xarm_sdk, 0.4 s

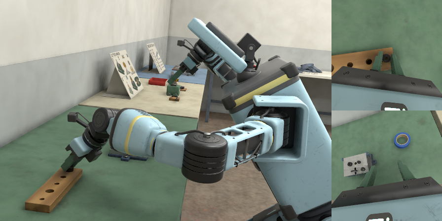R 434 -217 243, 64 1 -77, 1 -100 -1, 60. L 655 330 41, 61 -21 -77, -33 -94 0, 23. Base. Camera 264 1355 473, 11 -97 -22, -99 -14 9
right.set_servo_cartesian([433.5, -217.4, 243.1, -179.5, -39.8, 0.2])
right.set_gripper_position(463)
left.set_servo_cartesian([654.9, 330.2, 41.3, 179.9, -40.0, -19.4])
left.set_gripper_position(178)
base.move(0.0, 0.0, 0.0)

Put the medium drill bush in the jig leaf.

right.set_servo_cartesian([433.3, -217.4, 243.2, -179.5, -39.8, 0.2])
left.set_servo_cartesian([652.9, 327.0, 61.6, 179.9, -39.9, -19.6])
left.set_gripper_position(0)
base.move(0.0, 0.2, 0.0)
